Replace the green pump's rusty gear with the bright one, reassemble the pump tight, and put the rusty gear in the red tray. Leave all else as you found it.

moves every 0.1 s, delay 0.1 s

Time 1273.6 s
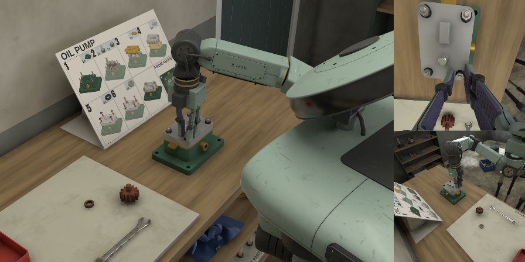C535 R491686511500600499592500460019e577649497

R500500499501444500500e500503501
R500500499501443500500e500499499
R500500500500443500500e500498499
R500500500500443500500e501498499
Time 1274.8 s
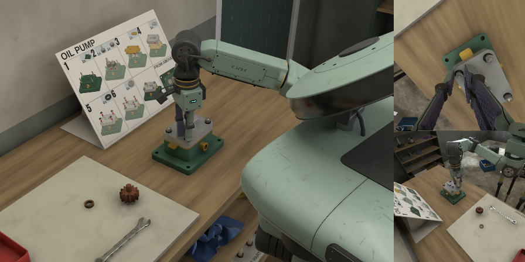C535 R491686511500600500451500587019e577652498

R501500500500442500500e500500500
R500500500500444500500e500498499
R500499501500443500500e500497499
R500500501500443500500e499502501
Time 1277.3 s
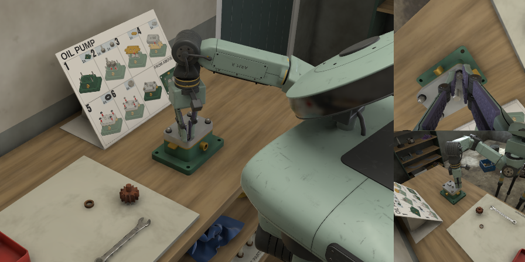C535 R492686511500600499403500476011e578646495

R500500500501556500500e500499500
R499500500500556500500e499502502
R499500500500556500500e499503502
R499500500500558500500e499503502
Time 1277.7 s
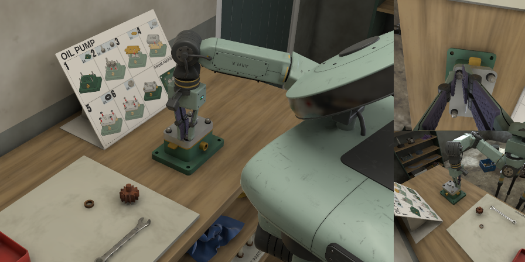C535 R492686511500600500417500556011e578643493

R499500500500557500500e499498499
R499500500500557500500e499500500
R499500501500558500500e500500500
R499500501500557500500e501500500
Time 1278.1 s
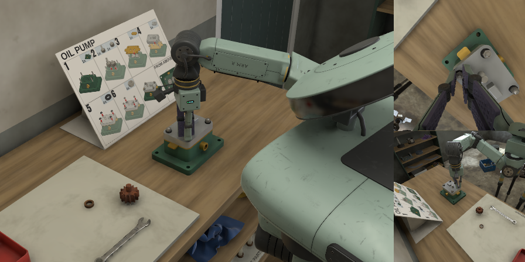C535 R491686511500600500487500599011e578644494

R499500501500557500500e500501501
R499500501500558500500e500499499
R499500501500557500500e500502501
R500500501500556500500e500500500
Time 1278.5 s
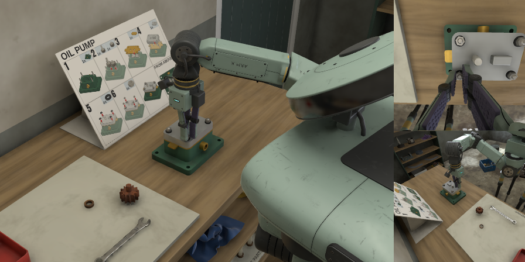C535 R491686511500600500565500576011e578644494

R500500501500556500500e500499500
R500500501500557500500e499501501
R500500501500558500500e499498499
R500500501500556500500e499500500
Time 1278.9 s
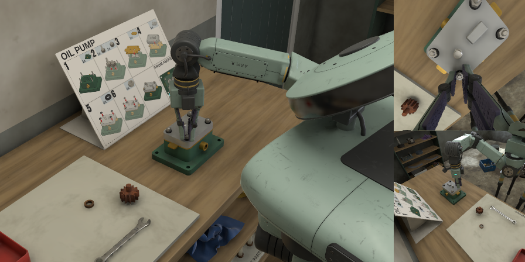C535 R491686511500600500600500503011e578644494

R500500501500558500500e500496498
R500500501500558500500e499498499
R500500501500555499500e500494497
R500500501500548499500
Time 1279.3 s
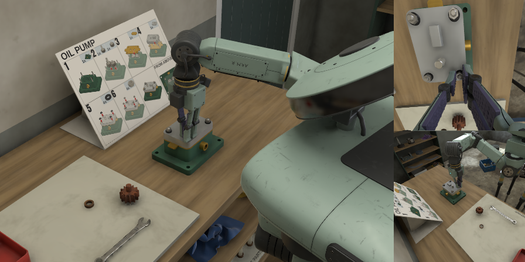C535 R491686511500600500569500428011e578643493

R500500500500538500510e500491495
R500500500500522500508
hold
hold
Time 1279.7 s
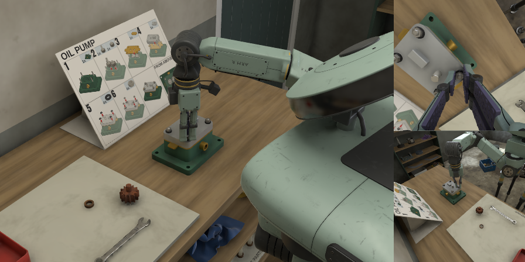C535 R491686511500600500521500402017e578640491

R500500500500496500500
R500500500500477500500
R500500500500456500500e499521512
R499501500500446500500
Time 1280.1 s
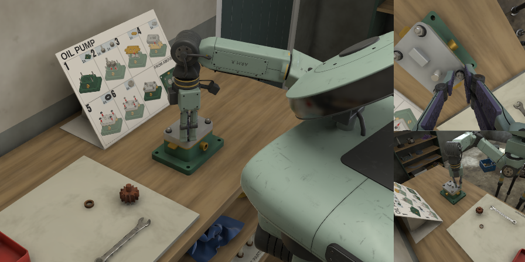C535 R491686511500600500533500406019e578642492

R499501500500442500500
R500500500501443500500
R500500500501444500500e498508504
R500500500500443500500e499504502
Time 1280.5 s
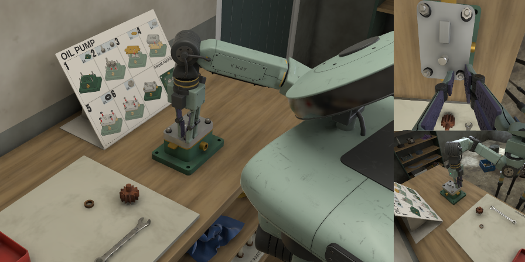C535 R491686511500600500591500459019e577651498

R500500499500444500500e499500500
R500500499500444500500e500497499
R501500500500442500500e500499500
R500500500500443500500e500500500
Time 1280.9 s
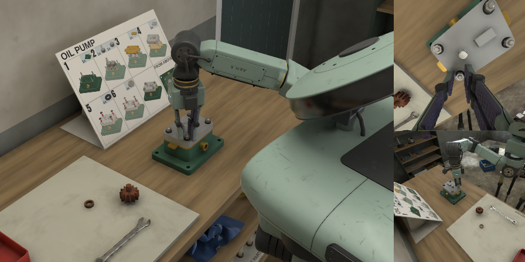C535 R491686511500600500591500541019e576652498

R500501500500443500500e499502501
R500500500500443500500e501498499
R500499500500443500500e500502501
R501500500500443500500e500501500
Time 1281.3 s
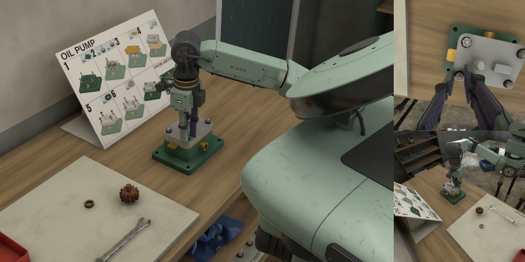C535 R491686511500600500531500595019e577652498

R500501500500444500500e500500500
R500500500500444500500e501496498
R500500500500443500500e500502501
R501500500500442500500e500501500
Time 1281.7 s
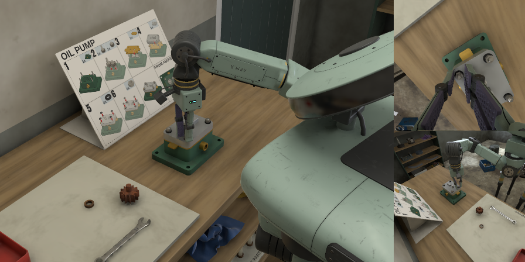C535 R491686511500600500451500587019e577652498

R500500500500443500500e501498499
R500500500500442500500e500500500
R500500500500443500500e500501500
R500500501500443500500e499502501
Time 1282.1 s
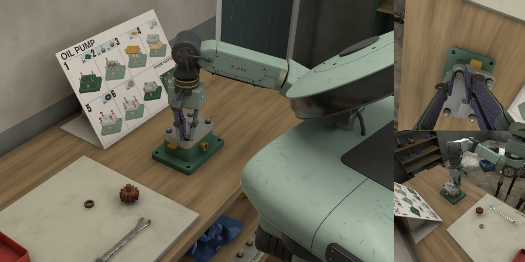C535 R491686511500600500402500521019e577652498

R500499501500445500500e500495498
R500500500500453500500
R500500500500463500500e498506503
R499500500500478500500
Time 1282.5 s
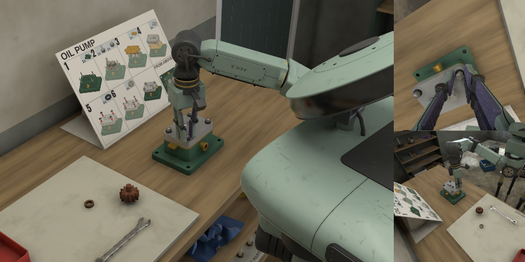C535 R491686511500600500415500447019e577652498

R500500500
hold
hold
R500500500500499500500
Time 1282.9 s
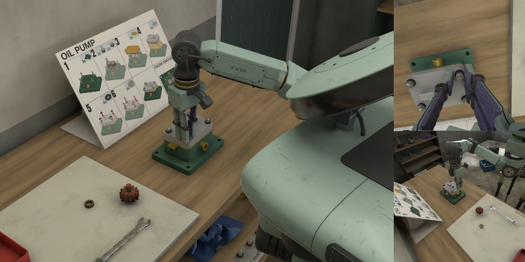C535 R491686511500600500427500432019e576654499

R500499500500497500481
R500499500500497500500
R500500500
hold
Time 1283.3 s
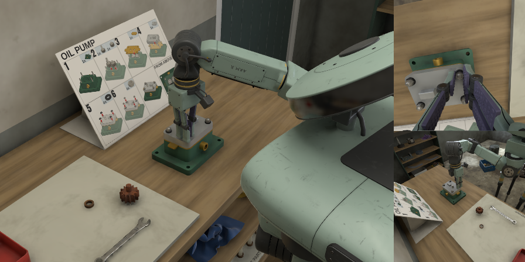C535 R491686511500600500429500429013e576654499

hold
hold
hold
hold
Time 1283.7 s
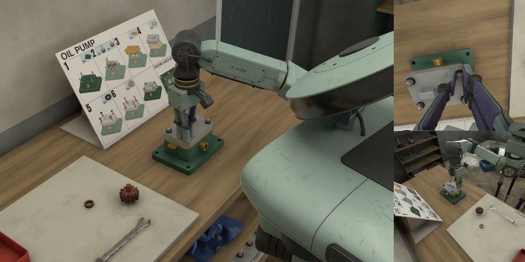C535 R491686511500600500429500429012e576654499

R500500500500504500500
R500500500500523500500
R500500500500544500500
R500500500500555500500e505475487
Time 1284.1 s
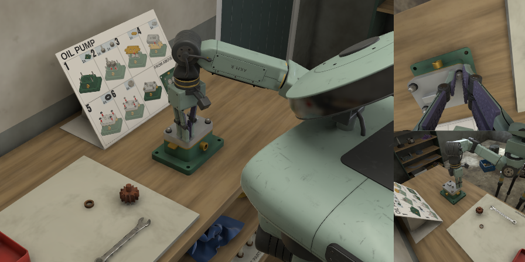C535 R491686511500600500415500447012e577653498

R500500500500557500500
R500500500500557500500e502484491
R500500500500557500500e501493496
R500500500500557500500e500499500
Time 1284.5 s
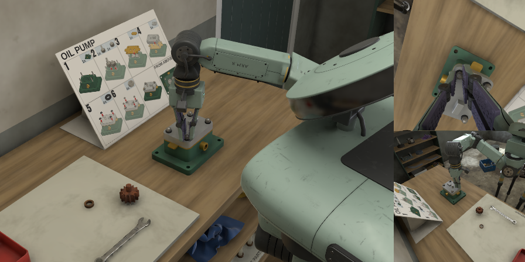C535 R492686511500600500403500526011e578644494

R499500500500557500500e500499500
R499500500500556500500e499500500
R499500500500556500500e499501500
R499500501500556500500e500499499
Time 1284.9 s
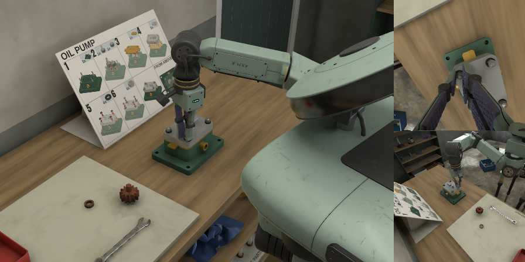C535 R491686511500600500455500589011e578643493

R499500501500556500500e499501501
R499500501500556500500e500499500
R499500501500556500500e500500500
R499500501501558500500e499501501
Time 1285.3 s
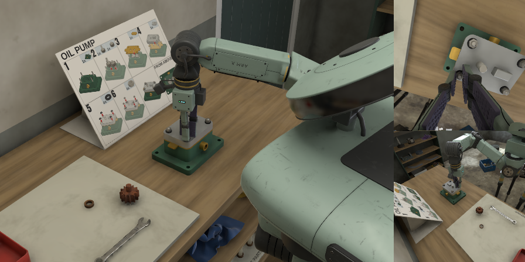C535 R491686511500600500535500594011e578643493

R499500501500557500500e500499500
R500500501500556500500e499500501
R500500501500557500500e499499500
R500500501500556500500e499500500
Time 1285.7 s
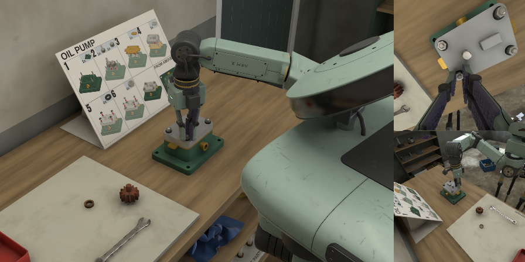C535 R491686511500600500593500537011e578643493

R500500501500558499500e499501501
R500500501500557499500e499498499
R500500501500557500500e499500500
R500500501501557500500e500500500
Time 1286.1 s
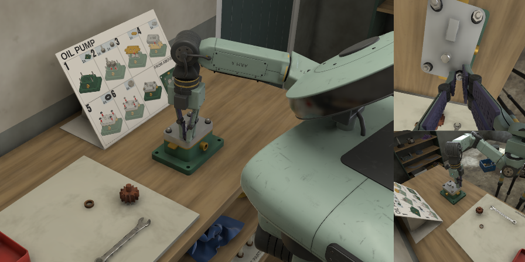C535 R491686511500600500590500456011e578643493

R500500501500555500500e499501501
R500500501500543500500
R500500501500530500500e500493496
R500500501500515500500
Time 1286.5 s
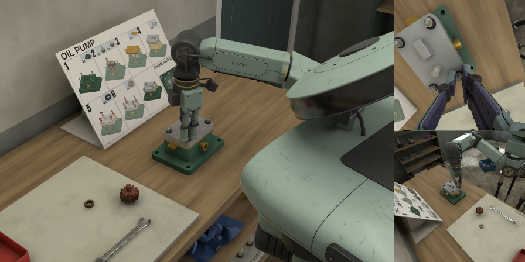C535 R491686511500600500541500409011e578643493

R500500501500506500500
hold
hold
R500500500500501500510
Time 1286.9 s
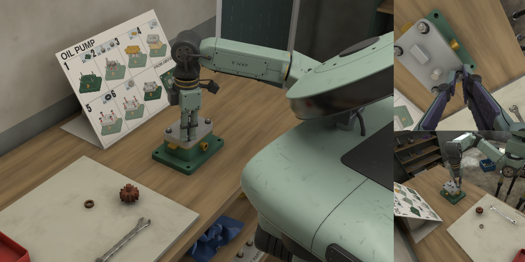C535 R491686511500600500533500406011e578642492

hold
hold
hold
hold
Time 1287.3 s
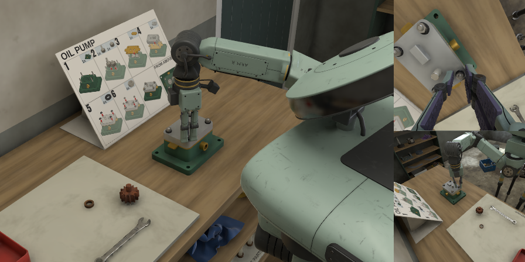C535 R491686511500600500532500405021e578641492

hold
R500494500
R499487498500499500507
R494484488500497500500
R489486477500494500500
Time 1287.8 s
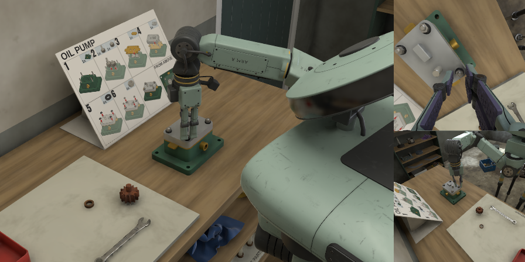C535 R491683511500600500533500406026e578640492

R484492464500492500500
R482497456500490500500e486494502
R479500451500489500500e482494503
R477500449500489500500e476501509
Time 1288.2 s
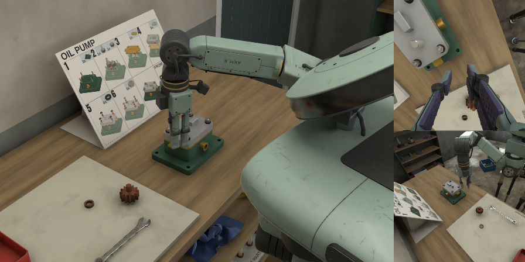C535 R484680495500600500545500411028e574637491

R477500447500489500500e469506512
R478500448499489500500e468501509
R478500448499489500500e466493503
R477500449499489500500e463491500
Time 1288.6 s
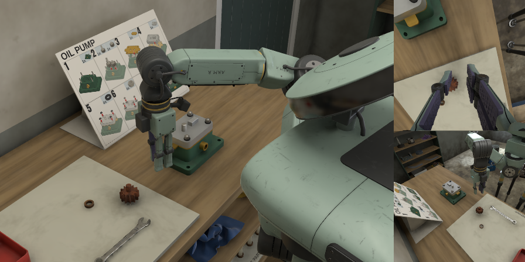C535 R474680473500600501559500419028e562637495

R477500448499489500500e455502505
R477502449499489500500e453504504
R479512453499488500500e457501500
R483524461500489501500e465504499
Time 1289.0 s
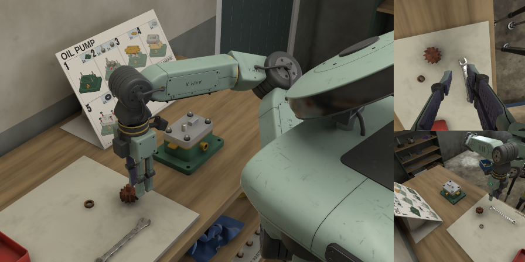C535 R465681451501600500571500430028e543635496

R490535475500490501500e470523510
R496541490499491500500e480532515
R498537498499494500500e491525512
R500527500500496501500
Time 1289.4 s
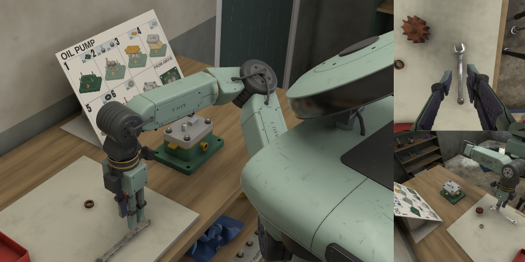C535 R461696442501600500581499441028e530642498

R500514500
hold
hold
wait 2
R500506500500501500500
